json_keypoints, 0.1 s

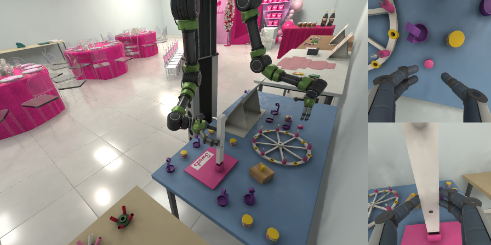R 460 -332 209, 94 24 -25, 25 -97 0, 30, tips 0 -24 144, 12 23 146, -12 23 146. L 513 340 92, 0 0 -100, -49 87 0, 44, tips 0 31 146, 12 -30 146, -12 -30 146. Base. Camera 937 -771 740, -73 41 -55, 53 84 -9
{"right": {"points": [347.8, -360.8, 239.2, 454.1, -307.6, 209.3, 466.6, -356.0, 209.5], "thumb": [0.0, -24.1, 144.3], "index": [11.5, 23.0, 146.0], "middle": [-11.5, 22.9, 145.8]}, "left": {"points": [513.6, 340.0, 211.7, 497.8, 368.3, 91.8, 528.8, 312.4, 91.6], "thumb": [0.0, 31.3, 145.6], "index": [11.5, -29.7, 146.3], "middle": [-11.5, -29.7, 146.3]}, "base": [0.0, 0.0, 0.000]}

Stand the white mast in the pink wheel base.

{"right": {"points": [347.9, -361.3, 231.9, 455.9, -315.0, 201.7, 464.7, -348.9, 201.8], "thumb": [0.0, -4.1, 137.3], "index": [11.5, 5.0, 140.0], "middle": [-11.5, 5.1, 139.1]}, "left": {"points": [513.7, 339.8, 211.7, 497.9, 368.2, 91.8, 529.0, 312.2, 91.6], "thumb": [0.0, 30.8, 146.0], "index": [11.5, -29.8, 146.2], "middle": [-11.5, -29.8, 146.2]}}
